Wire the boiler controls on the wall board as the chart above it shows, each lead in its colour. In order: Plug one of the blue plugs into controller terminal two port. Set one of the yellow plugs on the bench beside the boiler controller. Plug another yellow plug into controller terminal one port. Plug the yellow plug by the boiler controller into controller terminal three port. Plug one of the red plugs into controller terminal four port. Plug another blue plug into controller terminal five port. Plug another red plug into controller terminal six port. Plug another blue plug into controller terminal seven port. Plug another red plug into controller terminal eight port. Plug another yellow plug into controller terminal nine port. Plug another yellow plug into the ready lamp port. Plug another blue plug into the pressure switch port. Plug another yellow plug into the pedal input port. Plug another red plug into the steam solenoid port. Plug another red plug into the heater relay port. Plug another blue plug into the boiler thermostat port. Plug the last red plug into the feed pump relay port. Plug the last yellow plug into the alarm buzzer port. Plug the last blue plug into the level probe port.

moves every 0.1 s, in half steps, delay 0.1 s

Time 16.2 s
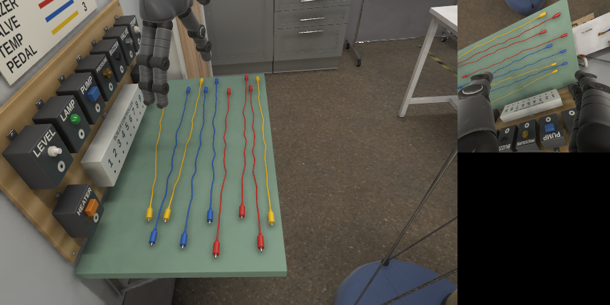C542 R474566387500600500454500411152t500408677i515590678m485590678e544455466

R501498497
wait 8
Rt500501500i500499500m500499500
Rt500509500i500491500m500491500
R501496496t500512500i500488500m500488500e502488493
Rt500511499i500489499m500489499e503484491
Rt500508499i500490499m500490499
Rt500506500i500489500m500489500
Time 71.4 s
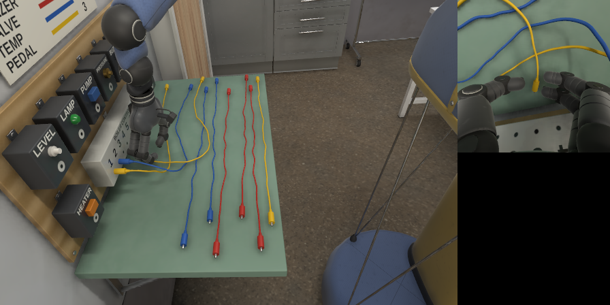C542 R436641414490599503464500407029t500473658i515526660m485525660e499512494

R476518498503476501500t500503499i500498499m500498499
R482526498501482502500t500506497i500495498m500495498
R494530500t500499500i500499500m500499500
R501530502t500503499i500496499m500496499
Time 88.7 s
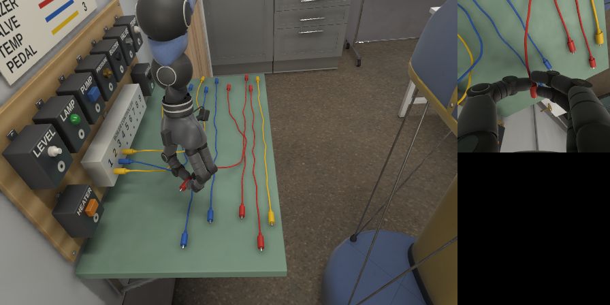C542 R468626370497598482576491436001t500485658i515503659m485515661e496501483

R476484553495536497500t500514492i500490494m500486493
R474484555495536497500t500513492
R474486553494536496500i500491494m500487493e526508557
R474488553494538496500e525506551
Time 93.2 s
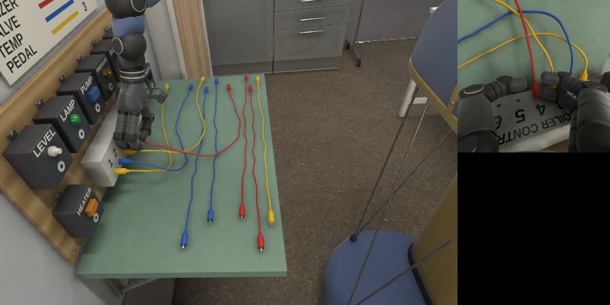C542 R430628409485596476483473405023t500476659i515521660m485522660e508514510

R569458504502498499500
R571458491503488501500
R561464475504476501500
R542482461506466500500
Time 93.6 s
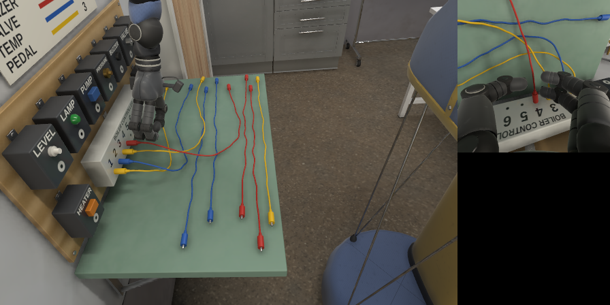C542 R442621409485596476486474404022t500477659i515521660m485521660e513509516

R522492452507464502500
R515496451505462503500
R516496453505462503500e477484463
R516496454506462504500
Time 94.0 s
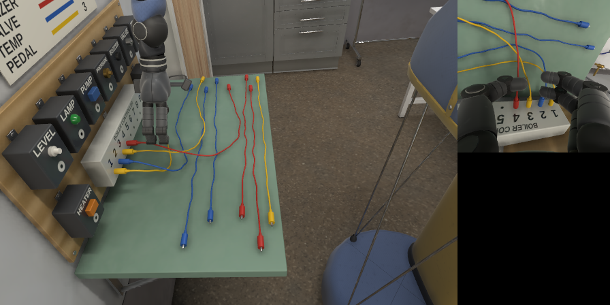C542 R448619400490597477512478403021t500477659i515521660m485521660e509506511

R516496453506464504500
R516500453506464504500
R513500451506462504500
R515502451505462503500
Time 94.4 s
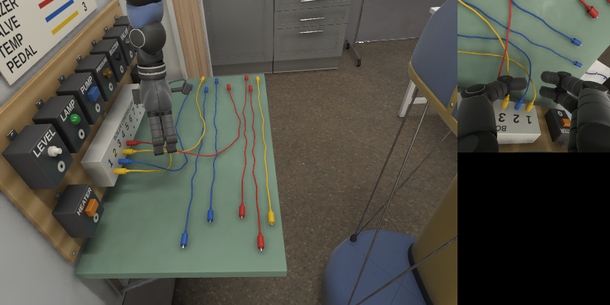C542 R451619391493597478538483409021t500477659i515521660m485521660e504502502

R516504453505464503500
R516504453504464505500e480490454
R516506453504464505500t500496500i500504500m500504500
R516508453504464505500
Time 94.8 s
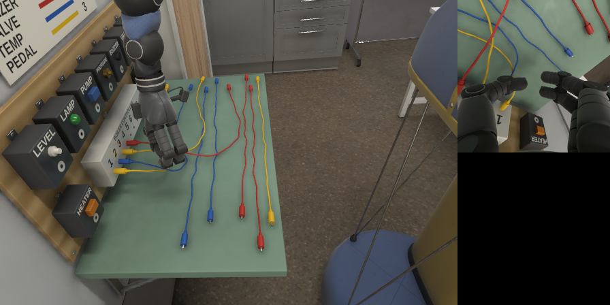C542 R454620381496598480562487423021t500477659i515521660m485521660e499500492

R516512453506462504500
R516512453506462504500
R515512451504462505500
R516514453504464505500
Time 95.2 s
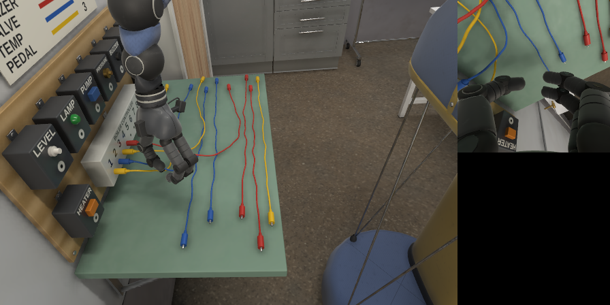C542 R457623372498599483581491442029t500473659i515525660m485525660e495499480

R516516454504464505500e485494442
R516518453504464505500e485498444
R516518453504464505500e486502439
R516520453503462503500
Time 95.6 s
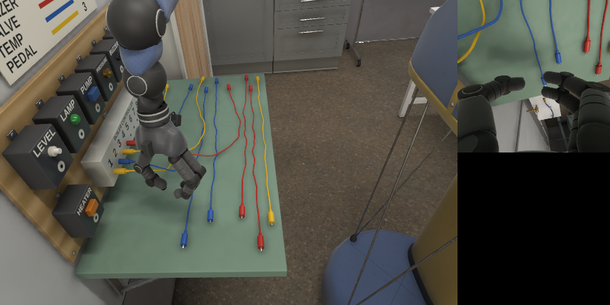C542 R460627362499599485594496466029t500473659i515525660m485525660e492497469

R516520453504462505500
R514528455504466505500
R516536459503468503500
R508542474503480501500
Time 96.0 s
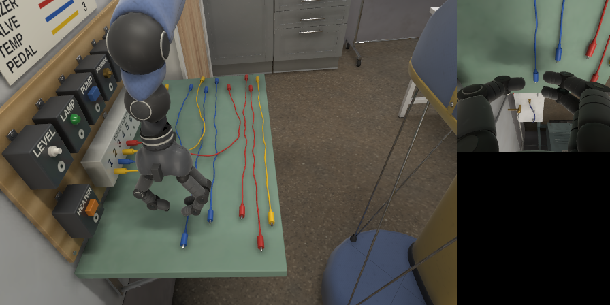C542 R463632352500599488600499493029t500473659i515525660m485525660e489498456

R502540489501492502500
R503524497
R504508499
hold
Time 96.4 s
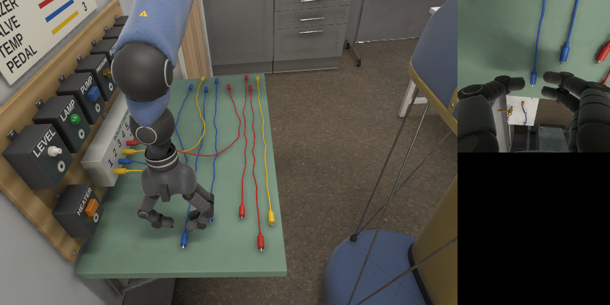C542 R464640349501599489600500502029t500473659i515525660m485525660e488503451

hold
hold
hold
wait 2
R502512499500504500500t500504500i500496500m500496500
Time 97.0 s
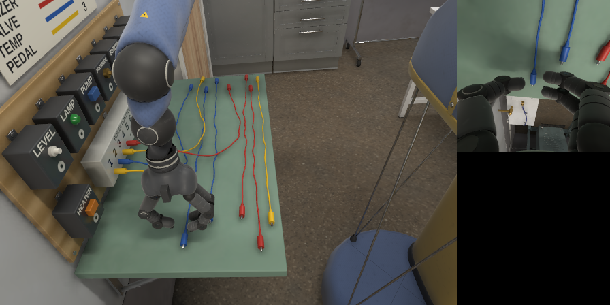C542 R464640349500599489600500502029t500473659i515525660m485525660e488503451

R502528499500506500500t500504499i500499500m500499500
R502538499502506499500t500507498i500496499m500496499e497526491
R499538498t500501500i500499500m500499500
R501534497501502502500t500504498i500496498m500496498
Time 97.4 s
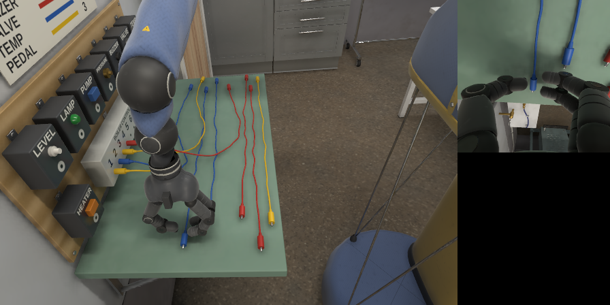C542 R464646349500599490600499498021t500479657i515522659m485522659e488506450

R503524497t500499500i500499500m500499500
R502512499t500503499i500496499m500496499
R502502499t500499501i500500501m500500501
Rt500498501i500501502
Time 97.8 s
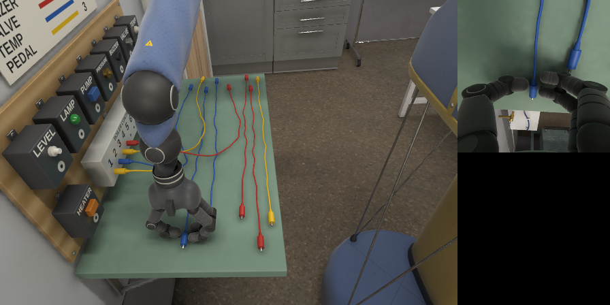C542 R464651349500599490600500498017t500480657i515519658m485519659e488510449

Rt500502501i500498502m500498501
Rt500504501i500497502m500496501
hold
Rt500504500i500496501m500495500
Rt500503500i500496501m500495500
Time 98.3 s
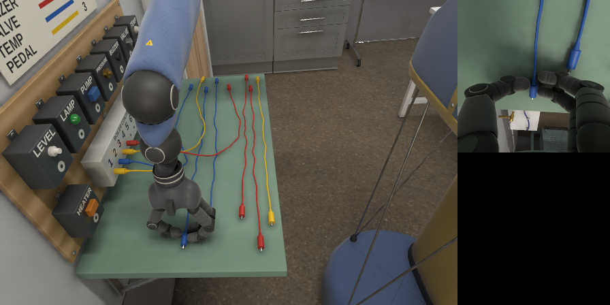C542 R464651349500599490600500498011t500483658i515516659m485517660e488510449

Rt500498500i500496501m500500499
Ri500496501m500501499
Ri500496501
Ri500496501
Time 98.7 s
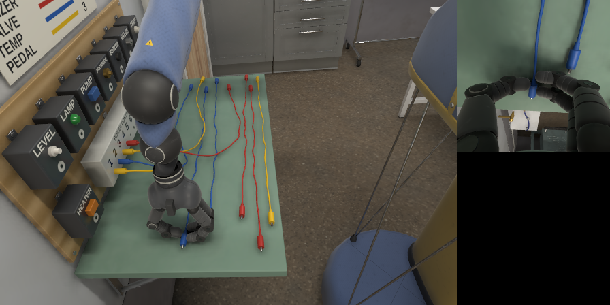C542 R464651349500599490600500498009t500482659i515511659m485516660e488510449

Ri500496501
Ri500496501
Ri500496501
Ri500496501
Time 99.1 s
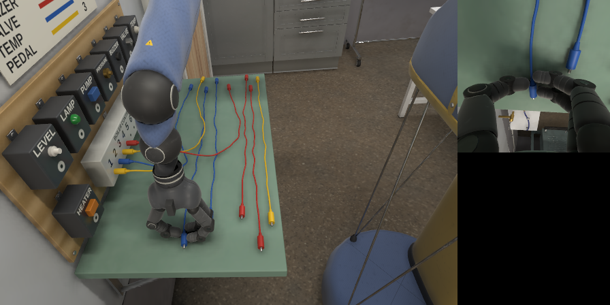C542 R464651349500599490600500498008t500481659i515507659m485516660e488510449

Rt500505498i500498499m500497499
Rt500510495i500496497m500493497
Rt500514493i500493495m500490495
Rt500512494
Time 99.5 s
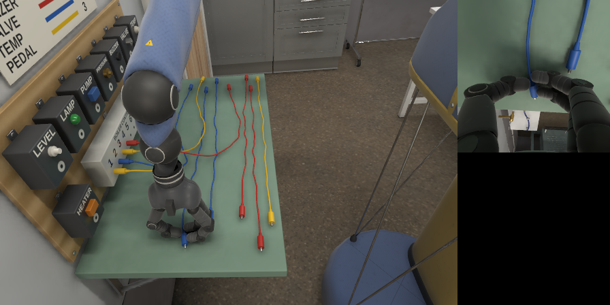C542 R464651349500599490600500498004t500483658i515504659m485516660e488510449

hold
Rm500489495
Ri500492496
R501498497
hold
R501496497t500509495i500493497m500490496
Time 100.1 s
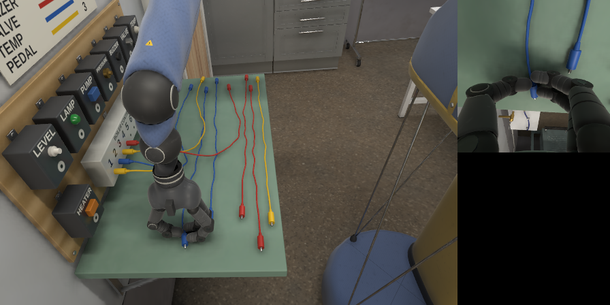C542 R464651349500599489600500498002t500485657i515504659m485516660e488510449

R502486499t500508497i500495498m500492497
R502476499
R501468497t500508496i500494497m500491496
R503470497
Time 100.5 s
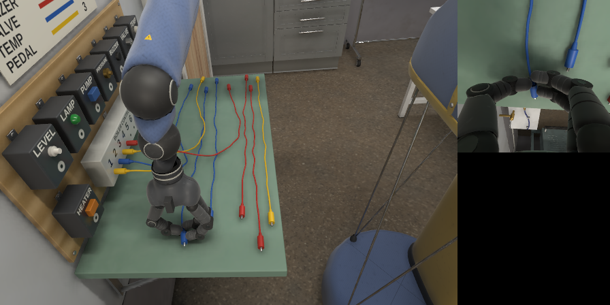C542 R464648349499599489600500498002t500485658i515504660m485516661e488509450

R501480497
R502492499
hold
hold
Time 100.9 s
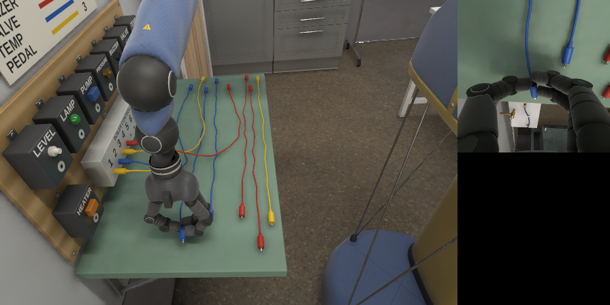C542 R464645349499599489600500498002t500485658i515504660m485516661e488506450

R502478499t500510495i500493496m500490495
R501458502499504498500t500512493i500491495m500488494
R498440520499514498500e506466532
R494438538497526497500t500512493m500487494e510466549
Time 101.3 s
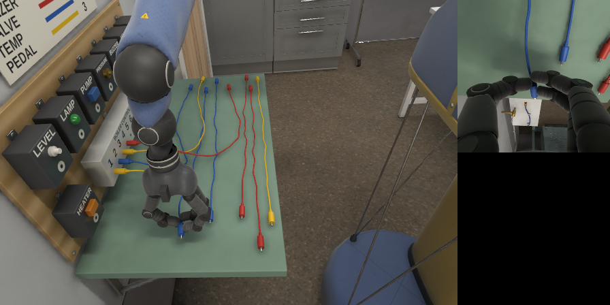C542 R463639350500599489600499495002t500485658i515504660m485516661e488504452

R489444550497534497500e513478570
R489462554496536495500t500513492i500490494m500487493e513498570
R489474556496538495500t500513493e514502567
R489480554496538495500e515506564
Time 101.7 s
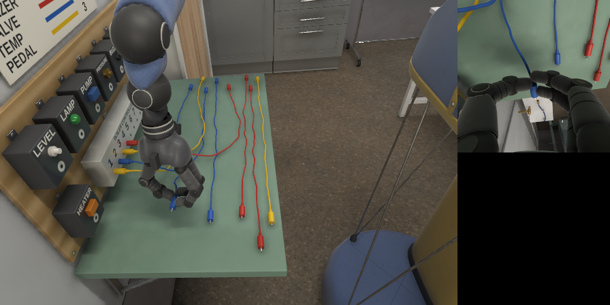C542 R461629361499599486596497471002t500485658i515503660m485516661e491499465

R491482554496538495500t500514492m500486493
R491482556496538495500t500513492m500487493
R491484556497536497500t500514492m500486493
R489486556497536497500t500513492m500487493
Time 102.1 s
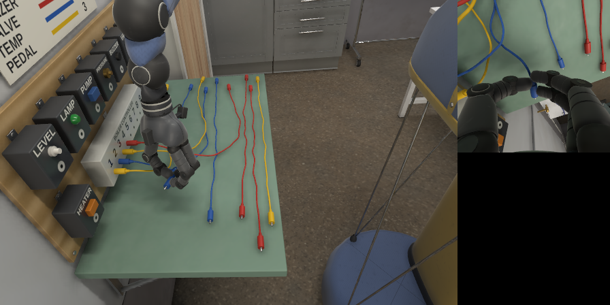C542 R459626373498599483584492446001t500486658i515503660m485516661e495500479

R489488554496538495500
R489488554494538496500
R491488554494536496500e526506557
R491488556496536495500
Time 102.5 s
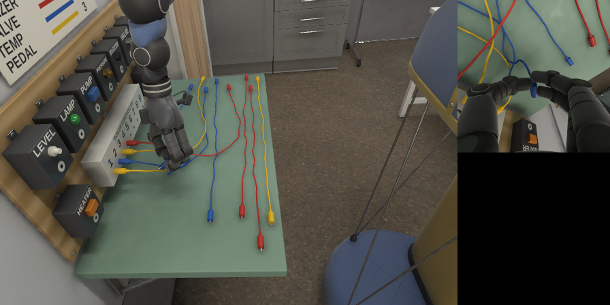C542 R456624385496598481565488425001t500486658i515503660m485516661e500502493

R491488554497536497500
R491490554495538497500
R489494556494538496500
R489494556494536496500t500514491i500489493m500486492
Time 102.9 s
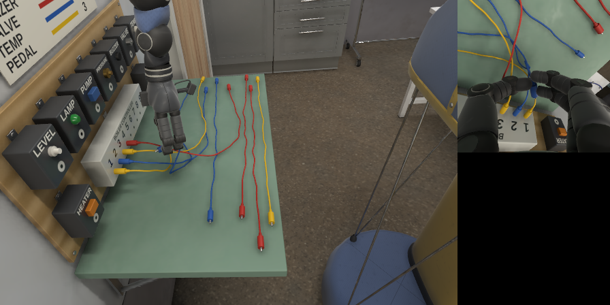C542 R454622397493597479542483411001t500486658i515503660m485516661e506503505

R491496554495536497500t500514492i500490494m500486493
R491498554495538497500e531514549
R489506554494538496500e529514543
R482516553494536496500t500515491i500488493m500485492
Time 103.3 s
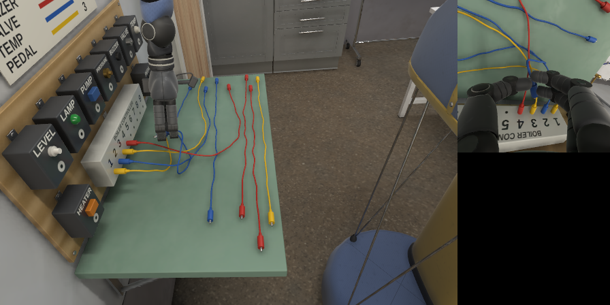C542 R451622409490597477515478404001t500486659i515503660m485516661e513506516

R463524542497528497500i500489493
R443524526497520499500t500513492i500490494m500487493
R440518510
R453510499t500514492m500486493
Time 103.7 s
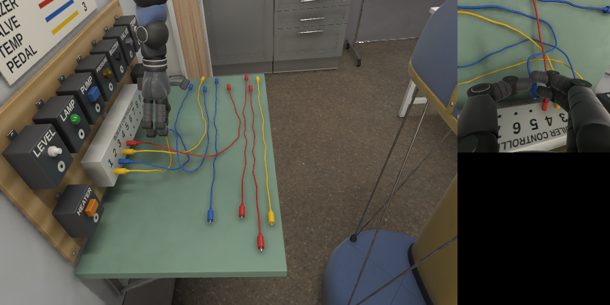C542 R442627418488596476496475403001t500486659i515503660m485516661e515510520

R475502496t500515491i500488493m500485492
Rt500513492i500490494m500487493
hold
hold
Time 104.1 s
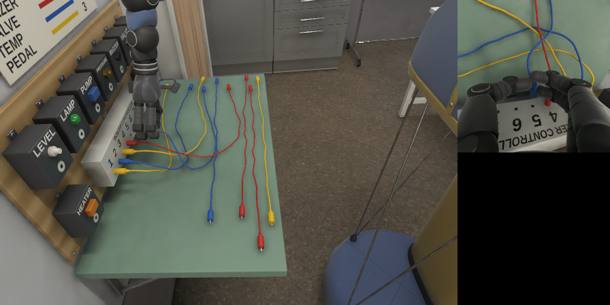C542 R437628418488596476497476403001t500486659i515503660m485516661e513512518

hold
hold
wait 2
R497496497500506500500e497496497
R492496496499514498500e494500496
